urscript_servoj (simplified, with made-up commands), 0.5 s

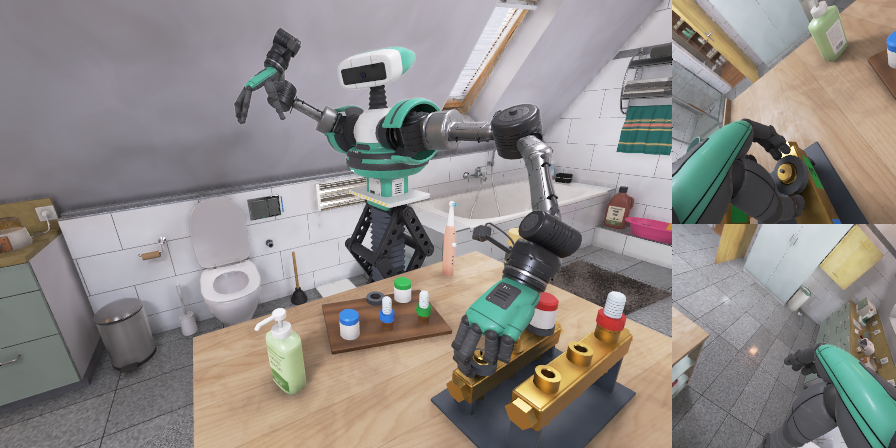R joints 121 18 -78 92 -96 100 -108, 430 32 1396, 0 0 -100, 100 0 0, 96, tips 15 -12 123, 21 106 124, 4 106 125, -13 107 122, -28 104 102. L joints 73 101 -100 66 141 -41 -60, 308 714 1005, 1 0 -100, -100 -1 -1, 52, tips 15 -13 125, 23 -80 126, 7 -80 125, -10 -39 64, -22 -39 58. Torso joints 397. Base. Camera 678 972 1393, -41 -85 -34, -89 46 -7
right: servoj([2.1112, 0.3110, -1.3575, 1.5975, -1.6776, 1.7507, -1.8783])
right: rq_move(0)
right: set_thumb([0.015, -0.012, 0.123])
right: set_index([0.021, 0.106, 0.124])
right: set_middle([0.004, 0.106, 0.125])
right: set_ring([-0.013, 0.107, 0.122])
right: set_little([-0.028, 0.104, 0.102])
left: servoj([1.2668, 1.7674, -1.7523, 1.1462, 2.4652, -0.7132, -1.0553])
left: rq_move(117)
left: set_thumb([0.015, -0.013, 0.125])
left: set_index([0.023, -0.080, 0.126])
left: set_middle([0.007, -0.080, 0.125])
left: set_ring([-0.010, -0.039, 0.064])
left: set_little([-0.022, -0.039, 0.058])
set_torso([0.397])
set_base([0.000, 0.000, 0.0000])

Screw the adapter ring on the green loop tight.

right: servoj([2.1114, 0.3091, -1.3579, 1.5957, -1.6779, 1.7507, -1.8785])
left: servoj([0.8688, 1.8648, -1.4729, 1.4274, 1.8781, -0.3713, 0.0216])
left: rq_move(133)
left: set_thumb([0.015, -0.017, 0.125])
left: set_index([0.023, -0.076, 0.126])
left: set_middle([0.007, -0.076, 0.125])
left: set_ring([-0.010, -0.040, 0.066])
left: set_little([-0.021, -0.039, 0.059])
set_base([0.000, 0.000, -0.0001])
